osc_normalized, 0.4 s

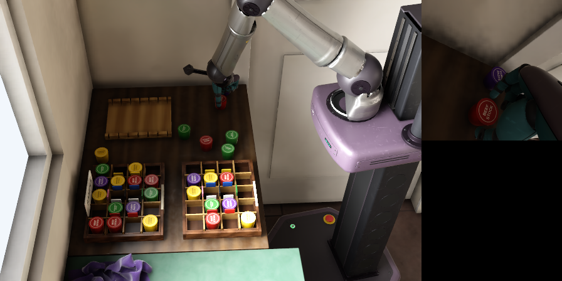R 346 -337 45, 1 0 -100, -41 -91 0, 31, tips 15 15 125, 15 79 126, 6 44 74, -10 40 66, -22 39 59. Base. Camera 687 1018 1287, -15 -68 -72, -98 22 0

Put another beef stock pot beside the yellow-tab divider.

[0.000, -0.001, -0.010, 0.002, 0.003, 0.000, 0.35, 0.000, 0.000, 0.000, 0.000, 0.000, 0.000, 0.000, 0.000, 0.000, 0.000, 0.000, 0.000, 0.000, 0.000, 0.000, 0.000, 0.000, 0.000]
